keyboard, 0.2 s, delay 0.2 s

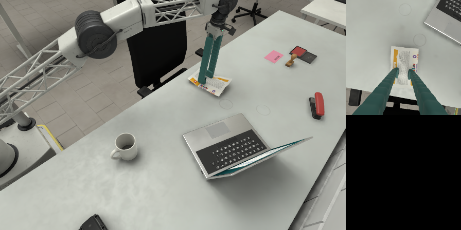R 214 755 855, 0 100 0, -67 0 -74, 46. Camera 1535, 3 79 61, 100 -4 0

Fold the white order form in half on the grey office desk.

> a1 s1 x10
